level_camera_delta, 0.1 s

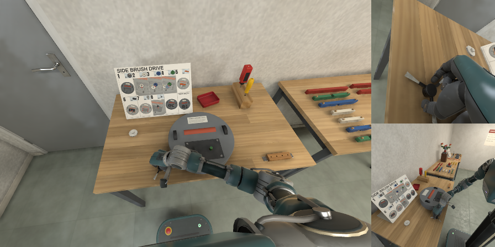R -125 696 240, -1 100 1, -92 -1 39, 24, tips 15 20 124, 15 74 125, 7 45 69, -10 40 61, -21 40 55. Base. Camera 1492, 0 81 59, 100 0 0

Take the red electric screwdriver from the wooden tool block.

R500500500500500500501t500499500i500500500m500499505r500500501l501500504
